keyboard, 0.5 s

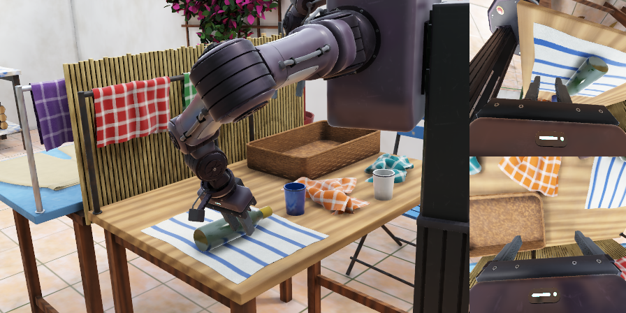R 142 305 1611, -17 99 1, -71 -12 -70, 110. L -10 485 1058, 29 87 40, -78 -3 63, 30. Camera 583, -2 29 96, 100 5 0

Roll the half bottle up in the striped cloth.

L> d2 f33 s6 k13 e5 j10
